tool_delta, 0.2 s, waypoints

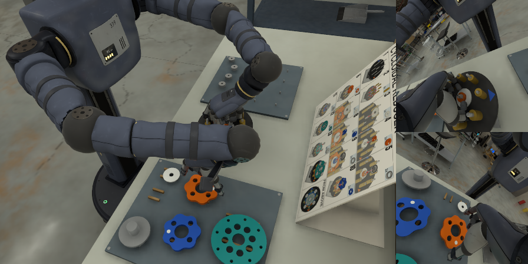R -54 660 441, 0 100 0, -83 0 56, 68, tips 16 -10 123, 15 104 124, 6 43 74, -10 40 66, -22 39 59. L 14 640 622, 0 100 0, 100 0 1, 17, tips 17 -25 107, 17 -70 109, 6 -44 69, -10 -41 60, -22 -40 55. Base. Camera 707, -7 73 68, 100 9 0

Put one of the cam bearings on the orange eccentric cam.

R500500500501499501499t500500500i500500500m500501499l500500500 L500500469500500500507t499507500i499493499m500500503r500500501l500500502 B500500500
